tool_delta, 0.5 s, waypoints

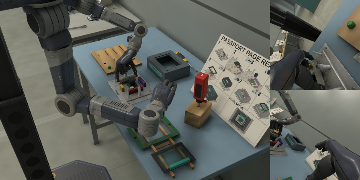R 69 697 888, 22 74 63, 25 -67 70, 96, tips 15 -12 123, 21 106 124, 4 106 125, -13 107 122, -28 104 102. L -86 802 1214, 14 94 -31, 91 0 42, 57, tips 14 2 125, 14 -94 125, 6 -45 63, -10 -42 56, -22 -42 51. Base. Camera 845, -3 59 81, 100 6 0

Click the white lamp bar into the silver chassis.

R500500500500500500500t500500500 L503500505500500500485t501466499i503534499m500500500r500500500l501500500 B500500500
